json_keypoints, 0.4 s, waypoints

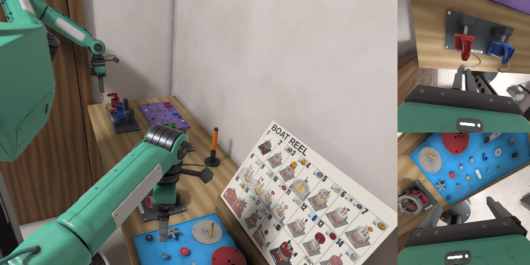R 518 -256 998, 0 0 -100, 0 -100 0, 110. L 168 634 940, 7 -19 -98, 35 -91 21, 8. Base. Camera 530 -764 1536, 9 86 -50, 100 -6 8
{"right": {"points": [517.9, -255.6, 1118.3, 517.6, -190.6, 998.4, 517.6, -320.6, 998.3]}, "left": {"points": [159.0, 657.5, 1057.9, 172.5, 621.5, 943.4, 162.6, 647.1, 937.6]}, "base": [0.0, 0.0, 0.000]}

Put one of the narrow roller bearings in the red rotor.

{"right": {"points": [517.9, -255.9, 1118.4, 517.6, -190.8, 998.5, 517.5, -320.8, 998.3]}, "left": {"points": [158.1, 657.4, 1055.4, 169.9, 624.9, 940.0, 162.8, 643.1, 935.9]}}
